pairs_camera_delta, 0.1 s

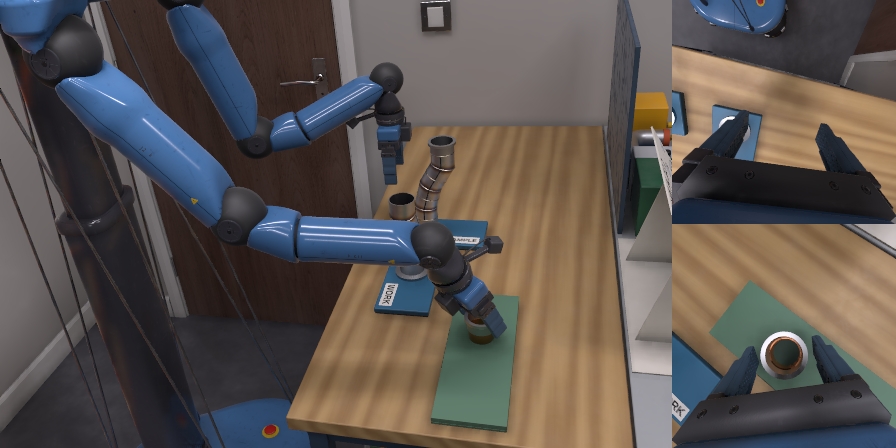R 262 167 1264, 49 60 63, 53 38 -76, 76. L 139 -130 1674, 12 85 51, 22 -52 83, 94. Base. Camera 873, -12 -85 -51

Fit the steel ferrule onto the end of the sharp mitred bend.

R: position x=+1 y=+1 z=+2 rotation rx=+0.0 ry=+0.1 rz=-0.1 | L: position x=+0 y=+0 z=+0 | base forward=+0 left=+0 turn_left=+0.0
